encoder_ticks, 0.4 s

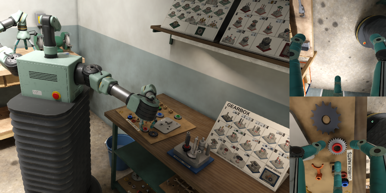R joints 105 123 -119 131 -138 101 63, 152 -511 44, 0 0 -100, -13 99 0, 60, tips 0 -38 146, 33 19 146, -33 19 147. L joints 120 64 -100 87 -130 138 -118, 460 450 321, 0 0 -100, 0 -100 0, 142, tips 0 82 147, 71 -41 147, -71 -41 147. Torso joints 355. Base. Camera -1051 -624 842, 89 10 -44, 15 -98 9
3247,3445,699,3543,480,3198,2763,60,0,-38,146,33,19,146,-33,19,147,3410,2774,914,3039,572,3613,706,142,0,82,147,71,-41,147,-71,-41,147,355,0,0,2048

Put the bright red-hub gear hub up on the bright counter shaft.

3270,3447,642,3528,460,3166,2774,60,0,-38,146,33,19,146,-33,19,147,3411,2773,914,3039,572,3614,705,142,0,82,147,71,-41,147,-71,-41,147,354,0,0,2048
